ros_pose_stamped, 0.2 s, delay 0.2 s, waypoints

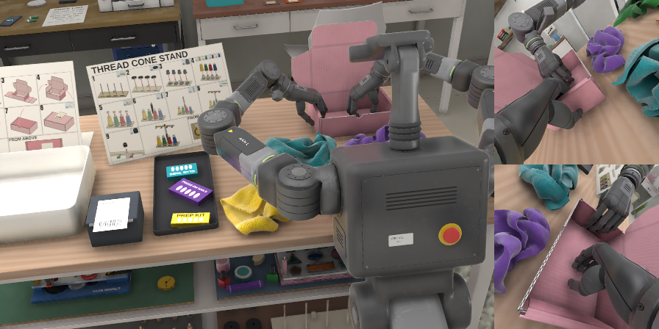R 634 -84 19, -5 -13 -99, 7 99 -13, 23, tips 15 28 125, 21 66 125, 4 66 125, -13 66 122, -27 68 109. L 626 77 26, -1 -24 -97, 2 97 -24, 3, tips 16 -41 122, 20 -59 125, 5 -59 124, -12 -60 120, -27 -62 109. Base. Camera -811 391 856, 83 -5 -56, -10 -99 -5
right_pose: {position: {x: 0.6336, y: -0.0841, z: 0.0195}, orientation: {x: -0.039, y: -0.997, z: 0.066, w: 0.024}}
right_gripper: {position: 0.0226}
right_thumb: {thumb_x: 0.0146, thumb_y: 0.0281, thumb_z: 0.1247}
right_index: {index_x: 0.0209, index_y: 0.0659, index_z: 0.1251}
right_middle: {middle_x: 0.0042, middle_y: 0.0656, middle_z: 0.1250}
right_ring: {ring_x: -0.0128, ring_y: 0.0661, ring_z: 0.1219}
right_little: {little_x: -0.0273, little_y: 0.0678, little_z: 0.1089}
left_pose: {position: {x: 0.6259, y: 0.0774, z: 0.0255}, orientation: {x: -0.010, y: -0.992, z: 0.123, w: 0.004}}
left_gripper: {position: 0.0034}
left_thumb: {thumb_x: 0.0155, thumb_y: -0.0406, thumb_z: 0.1217}
left_index: {index_x: 0.0199, index_y: -0.0589, index_z: 0.1248}
left_middle: {middle_x: 0.0047, middle_y: -0.0591, middle_z: 0.1242}
left_ring: {ring_x: -0.0120, ring_y: -0.0600, ring_z: 0.1203}
left_little: {little_x: -0.0275, little_y: -0.0622, little_z: 0.1086}
base: {forward: 0.0000, left: 0.0000, turn_left: 0.000}

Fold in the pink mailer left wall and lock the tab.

right_pose: {position: {x: 0.6332, y: -0.0863, z: 0.0128}, orientation: {x: -0.038, y: -0.996, z: 0.072, w: 0.027}}
right_gripper: {position: 0.0259}
right_thumb: {thumb_x: 0.0147, thumb_y: 0.0282, thumb_z: 0.1247}
right_index: {index_x: 0.0216, index_y: 0.0664, index_z: 0.1258}
right_middle: {middle_x: 0.0046, middle_y: 0.0711, middle_z: 0.1271}
right_ring: {ring_x: -0.0127, ring_y: 0.0662, ring_z: 0.1220}
right_little: {little_x: -0.0273, little_y: 0.0670, little_z: 0.1089}
left_pose: {position: {x: 0.6273, y: 0.0752, z: 0.0224}, orientation: {x: -0.006, y: -0.998, z: 0.065, w: 0.004}}
left_gripper: {position: 0.0004}
left_thumb: {thumb_x: 0.0195, thumb_y: -0.0686, thumb_z: 0.1077}
left_index: {index_x: 0.0205, index_y: -0.0416, index_z: 0.1173}
left_middle: {middle_x: 0.0050, middle_y: -0.0509, middle_z: 0.1209}
left_ring: {ring_x: -0.0117, ring_y: -0.0580, ring_z: 0.1195}
left_little: {little_x: -0.0266, little_y: -0.0605, little_z: 0.1086}
base: {forward: -0.0001, left: 0.0002, turn_left: 0.000}
